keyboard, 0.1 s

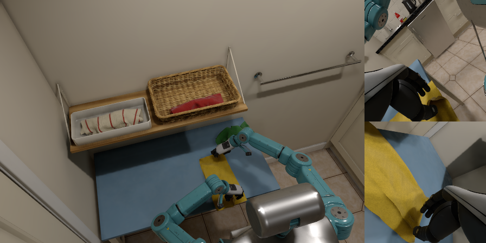R 170 1334 799, -6 97 24, -97 0 -23, 31, tips 15 24 124, 21 70 125, 4 70 125. L 209 1329 539, 0 100 0, -96 0 -29, 31, tips 15 -24 124, 21 -70 125, 4 -70 125. Base. Camera 1386, -3 79 61, 100 3 0

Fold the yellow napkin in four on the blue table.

R> a1 f6 w1 k1 q1 L> d1 f5 w1
